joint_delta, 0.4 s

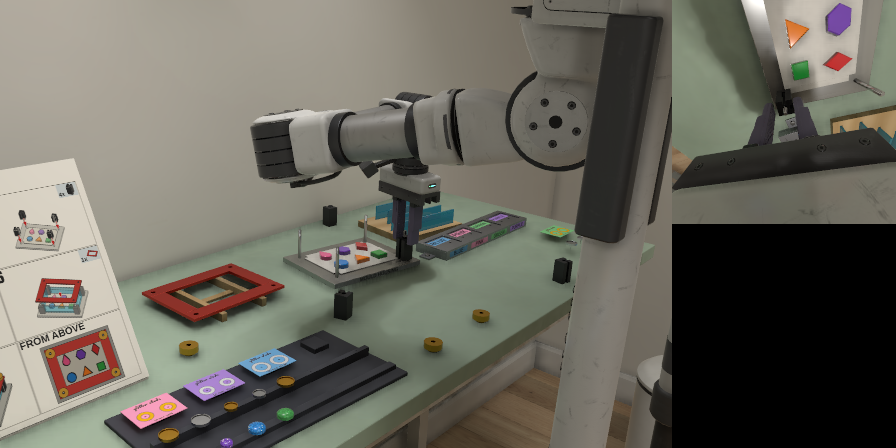R joints -17 77 92 103 104 90 14, 647 -290 59, 1 0 -100, 99 -17 1, 27. Torso joints 688. Base. Camera -99 740 499, 63 -71 -32, -74 -67 3

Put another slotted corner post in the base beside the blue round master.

R466530468550462532466515 B500500500
